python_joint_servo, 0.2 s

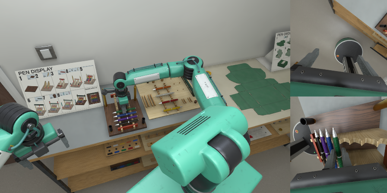R joints 94 31 -101 93 102 -82 -8, 588 -115 86, -14 6 -99, 92 -37 -16, 18. L joints 122 62 -91 122 -63 105 -117, 426 283 330, 0 0 -100, 0 -100 0, 110. Torso joints 589. Camera 45 201 915, 50 -44 -75, -63 -78 4
right.servo_j([1.645, 0.542, -1.765, 1.626, 1.781, -1.429, -0.136])
right.gripper.move(0.018)
left.servo_j([2.121, 1.077, -1.582, 2.123, -1.092, 1.827, -2.033])
left.gripper.move(0.110)
torso.move(0.589)

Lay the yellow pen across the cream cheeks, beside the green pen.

right.servo_j([1.666, 0.547, -1.749, 1.634, 1.798, -1.454, -0.131])
left.servo_j([2.121, 1.077, -1.582, 2.124, -1.092, 1.827, -2.033])
